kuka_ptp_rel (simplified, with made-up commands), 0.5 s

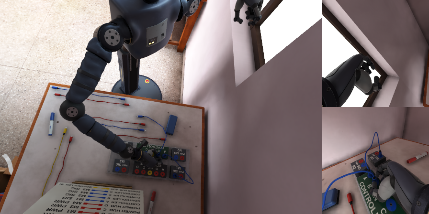R joints 47 60 -80 79 141 -14 -18, 575 -280 47, 6 70 -71, 100 -9 0, 6, tips 19 32 106, 19 59 107, 6 46 62, -10 43 56, -22 42 50. L joints 13 124 44 136 93 -66 72, 386 212 587, 50 0 -87, -87 0 -50, 12, tips 17 -28 106, 17 -66 108, 6 -43 74, -10 -40 66, -21 -39 60. Torso joints 770. Base. Camera 552 -450 1044, -19 34 -92, 62 77 16

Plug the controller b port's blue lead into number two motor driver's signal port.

R: PTP_REL {A1 11.93, A2 7.33, A3 -8.11, A4 8.64, A5 -16.17, A6 -1.81, A7 18.50}
R: GRIP(12.2)
R: SET_thumb({thumb_x -1.2, thumb_y -2.8, thumb_z 0.0})
R: SET_index({index_x -0.8, index_y 5.3, index_z 0.1})
R: SET_middle({middle_x 0.0, middle_y -2.3, middle_z 10.0})
R: SET_ring({ring_x 0.7, ring_y -2.4, ring_z 4.9})
R: SET_little({little_x 0.5, little_y -2.1, little_z 5.8})
L: PTP_REL {A1 0.11, A2 -0.19, A3 -0.06, A4 0.00, A5 0.03, A6 -0.08, A7 -0.16}
L: GRIP(12.2)
